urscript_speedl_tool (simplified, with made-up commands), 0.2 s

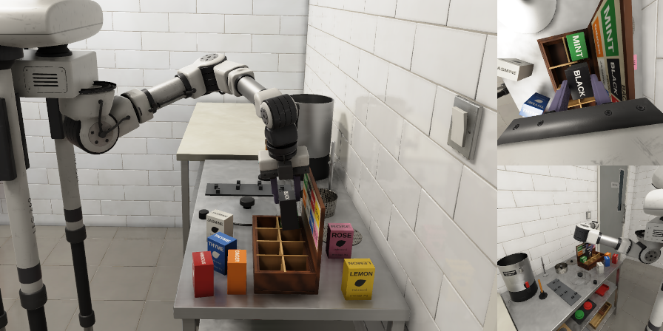R 101 452 1052, 14 97 21, 99 -14 1, 39. Base. Camera 607, 1 34 94, 100 -2 0

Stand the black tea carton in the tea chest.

speedl(in_tool([-0.030, -0.009, 0.120, 0.00, 0.00, 0.00]), a=5)
rq_move(171)
set_base([0.000, 0.000, 0.00])
